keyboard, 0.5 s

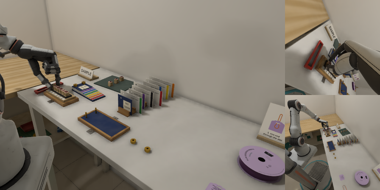R -395 386 873, 43 86 -27, 62 -7 78, 3, tips 28 47 178, 30 86 179, 8 57 91, -14 53 84, -30 53 77. Base. Camera 444, 2 44 90, 100 -4 0

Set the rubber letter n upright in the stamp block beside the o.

> x3 thumb 2 0 0 index 0 -5 0
